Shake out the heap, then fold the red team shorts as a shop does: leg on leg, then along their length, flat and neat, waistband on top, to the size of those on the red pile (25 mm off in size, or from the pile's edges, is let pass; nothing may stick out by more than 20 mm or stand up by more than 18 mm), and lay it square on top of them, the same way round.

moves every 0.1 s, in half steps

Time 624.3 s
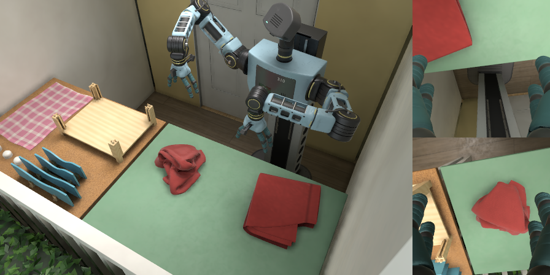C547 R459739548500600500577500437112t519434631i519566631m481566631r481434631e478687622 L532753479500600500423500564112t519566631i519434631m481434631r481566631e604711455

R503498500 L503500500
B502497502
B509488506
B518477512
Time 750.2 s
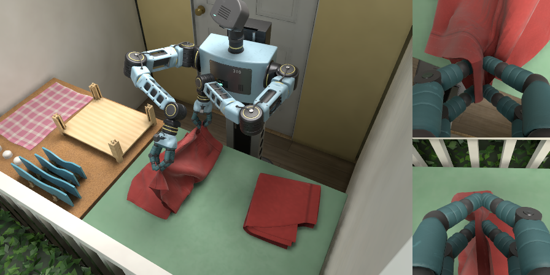C547 R438752449466568435412501547000t519496631i519506632m481506633r481492633e413703546 L477781531486596476401489512000t519507628i519493629m481494629r481507629e529727482

hold
hold
hold
hold
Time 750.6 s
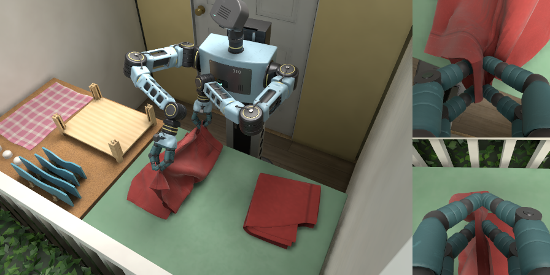C547 R438752448466568435412501547000t519496631i519506632m481506633r481492633e413703546 L477781530486596476401489512000t519507628i519493629m481494629r481507629e529727482

hold
hold
hold
hold
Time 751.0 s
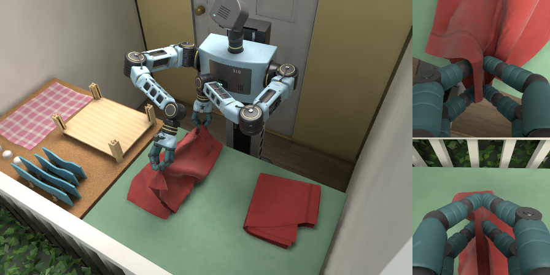C547 R438752449466568435412501547000t519496631i519506632m481506633r481492633e413703546 L477781531486596476401489512000t519507628i519493629m481494629r481507629e529727482

hold
hold
hold
hold
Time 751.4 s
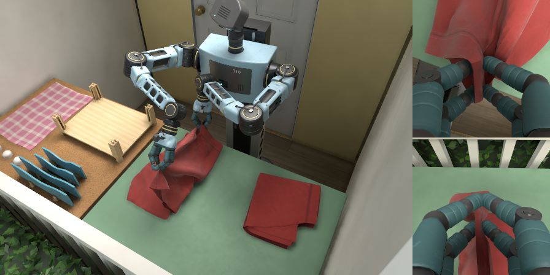C547 R438752449466568435412501547000t519496631i519506632m481506633r481492633e413703546 L477781531486596476401489512000t519507628i519493629m481494629r481507629e529727482

hold
hold
hold
hold
hold
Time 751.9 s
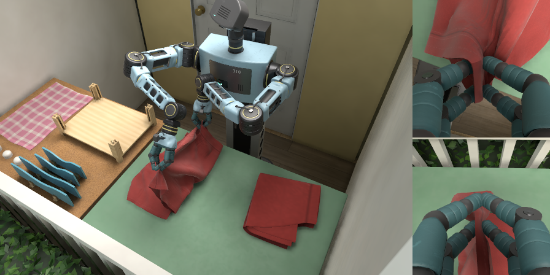C547 R438752449466568435412501547000t519496631i519506632m481506633r481492633e413703546 L477781531486596476401489512000t519507628i519493629m481494629r481507629e529727482

hold
hold
hold
hold
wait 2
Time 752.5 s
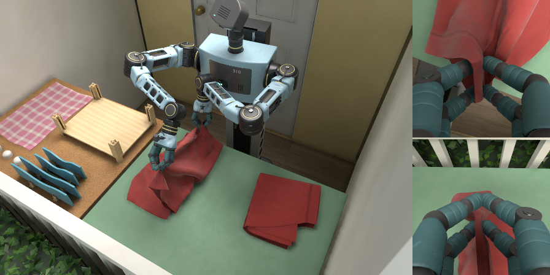C547 R438752449466568435412501547000t519496631i519506632m481506633r481492633e413703546 L477781531486596476401489512000t519507628i519493629m481494629r481507629e529727482

hold
hold
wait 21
R499500504 L501500501500504500500
R493502507 L500500503499510499500
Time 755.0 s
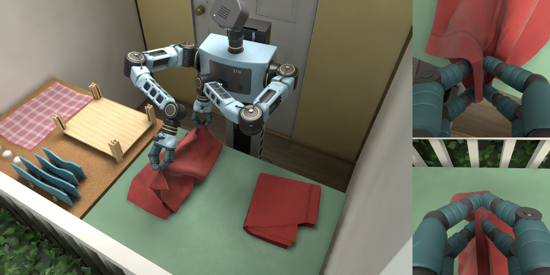C547 R438752449466568435412501547000t519496631i519506632m481506633r481492633e413703546 L477781531486596477401489512000t519507628i519493629m481494629r481507629e529727482

R489504511 L499502504497514497500
R484504512503502500500 L497502506497520497500
R481506515 L496504507497524497500
R477508517 L496504507496528496500
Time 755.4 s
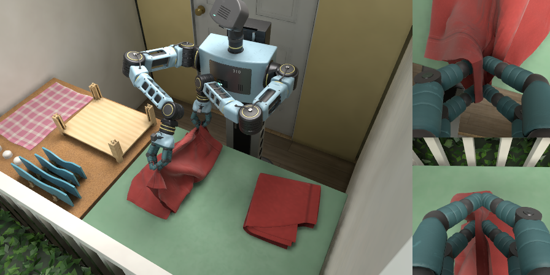C547 R435754450466568435412501548000t519496631i519506632m481506633r481492633e411704548 L476782531485596477403491523000t519507628i519493629m481494629r481507629e528727482

R473512518503502500500 L494506508496532496500
R470514521504502499500 L493508510496534493500
R466518522 L490510510496540493500
R463520525504502499500 L490512510496544493500
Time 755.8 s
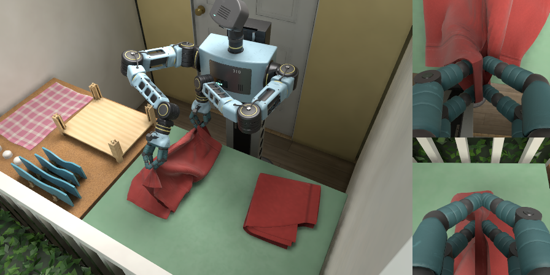C547 R430756453466570437413501548000t519496631i519506632m481506633r481492633e409705551 L474783532484596477409495541000t519507628i519493629m481494629r481507629e527726483

R461524526504504499500 L490512510494546494500
R460526528504504499500 L489514511493548493500
R460528528504504499500 L489516511493548493500
R459528526504504499500 L489516511493550493500
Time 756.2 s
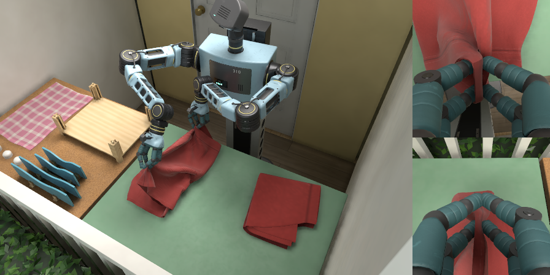C547 R423760457465571439414501550000t519496631i519506632m481506633r481492633e405707556 L472786534483596478422500563000t519507628i519493629m481494629r481507629e526725484

R459532526 L489518511493550493500
R459534526504502499500 L487520513492550494500
R459538526503502500500 L487522513489548494500
R459540526503502500500 L484524512487548496500
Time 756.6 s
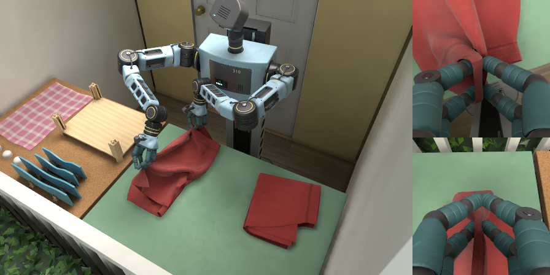C547 R416766461465572441414500551000t519496631i519506632m481506633r481492633e402710560 L469789536480596478441506581000t519507628i519493629m481494629r481507629e524724486

R457544528503504500500e485514528 L484526512487548496500
R457546528e487514527 L483526511489550497500
R459546526501504499500 L484528510489550497500
R460548525 L484528510489550497500
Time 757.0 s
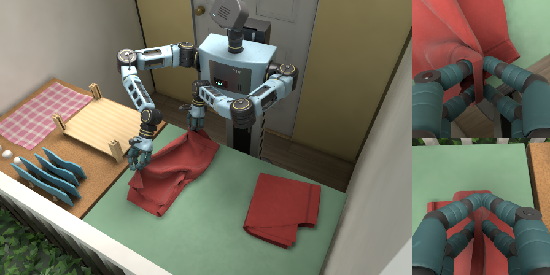C547 R410773465464573442415500553000t519496631i519506632m481506633r481492633e400712564 L466793537477595478465513593000t519507628i519493629m481494629r481507629e522724488

R466550522501502499500 L486528508487548496500
R467552521503502500500 L486526508487548496500
R470550518503502500500 L487526507487546496500
R473550518504502499500 L489524505489544497500
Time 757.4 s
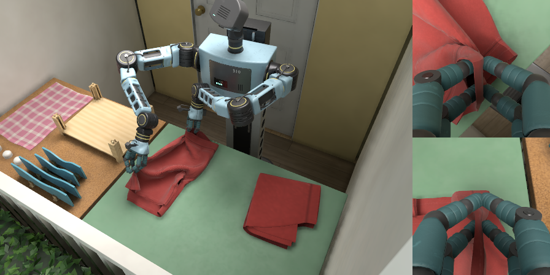C547 R404782468464574443416500554000t519496631i519506632m481506633r481492633e399716567 L464798538474594478490520597000t519507628i519493629m481494629r481507629e520723490

R476548515 L490524504489542497500
R477550517501502499500 L491524506487540498500
R479550515501502499500 L490524504487540498500e494518508
R480550514501502499500 L490522504487538498500e499530504
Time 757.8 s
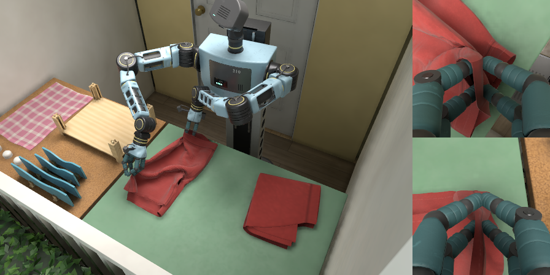C547 R400790471464575445416500554000t519496631i519506632m481506633r481492633e398719568 L462802539470593478511527596000t519507628i519493629m481494629r481507629e518723492

R483546511 L491522503489536497500e500532503
R484544510 L494520503490534498500e503532500
R489540508501500499500 L494518503490532498500e504530499
R491536508 L496514501492528500500e504526499
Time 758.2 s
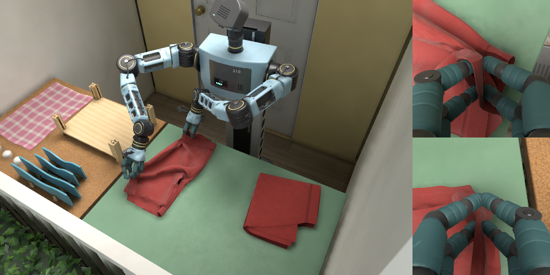C547 R397797472464576445416500555000t519496631i519506632m481506633r481492633e398722568 L460805539467592478529532590000t519507628i519493629m481494629r481507629e519728492

R493532507 L496512501493524498500
R496528504 L497510500493520498500
R496522504501502499500 L500510500494518500500
R497518503 L500508500494514500500e501512501
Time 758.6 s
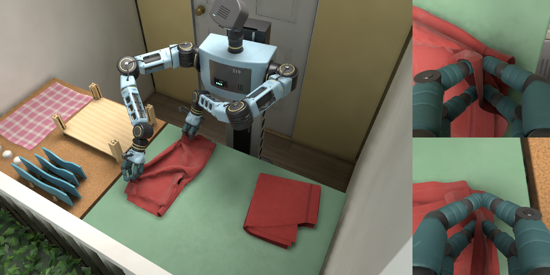C547 R396801473465576446417500555000t519496631i519506632m481506633r481492633e398724568 L459807539465591479539535585000t519507628i519493629m481494629r481507629e519730492

hold
hold
L501500501500502500500
hold
hold
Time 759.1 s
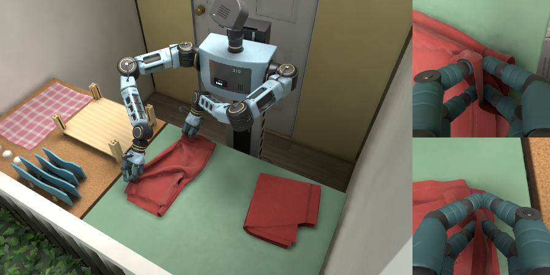C547 R396803473465577446417500555000t519496631i519506632m481506633r481492633e398724568 L459807539465591479542535584000t519507628i519493629m481494629r481507629e519732492

hold
hold
hold
L501498499
hold
hold
L503498500
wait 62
R503500500
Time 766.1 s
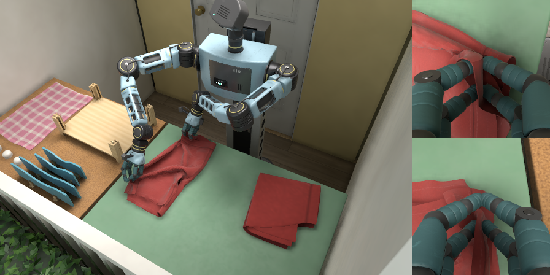C547 R396803473465577446417500555000t519496631i519506632m481506633r481492633e398724568 L459807539465591479542535584000t519507628i519493629m481494629r481507629e519731491

R501508501496498499500
R500518500493496496500
R499524501489496494500
R496526501487494493500i500464473m500462472
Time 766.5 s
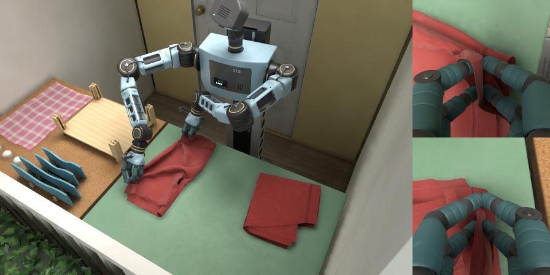C547 R396805472467575443416504554000t519496631i519506632m481506633r481492633e398726568 L459807539465591479542535584000t519507628i519493629m481494629r481507629e519731491

R499520501t500518489i500472481m500470480r500530480
Rt500504496i500490493m500489492r500512492
Rt500494500i500504499m500503498r500498498
Rt500493500i500505499m500505498r500497498
